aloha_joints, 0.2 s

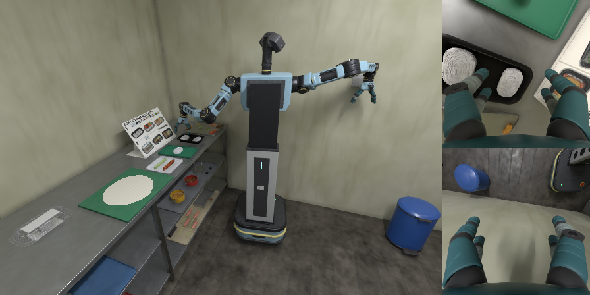R joints 47 124 -62 85 -66 83 55, 214 -671 1134, 0 0 -100, 0 100 0, 112, tips 19 -66 131, 19 66 131, -19 66 131, -19 -66 131. L joints -41 27 65 97 -141 89 54, 102 670 895, -3 20 -98, -23 95 20, 88, tips 19 53 131, 19 -52 131, -19 -52 131, -19 52 131. Torso joints 791. Base. Camera -1449 -35 1576, 87 21 -45, 21 -98 -5
[-0.717, 0.470, 1.135, 1.684, -2.457, 1.552, 0.944, 0.79, 0.019, 0.053, 0.131, 0.019, -0.052, 0.131, -0.019, -0.052, 0.131, -0.019, 0.052, 0.131, 0.820, 2.172, -1.086, 1.486, -1.158, 1.447, 0.961, 1.00, 0.019, -0.066, 0.131, 0.019, 0.066, 0.131, -0.019, 0.066, 0.131, -0.019, -0.066, 0.131, 0.791, 0.000, 0.000, 0.000]

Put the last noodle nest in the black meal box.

[-0.714, 0.430, 1.209, 1.676, -2.469, 1.620, 1.070, 0.79, 0.019, 0.053, 0.131, 0.019, -0.052, 0.131, -0.019, -0.053, 0.131, -0.019, 0.052, 0.131, 0.819, 2.172, -1.086, 1.486, -1.158, 1.448, 0.961, 1.00, 0.019, -0.066, 0.131, 0.019, 0.066, 0.131, -0.019, 0.066, 0.131, -0.019, -0.066, 0.131, 0.791, 0.000, 0.000, 0.000]
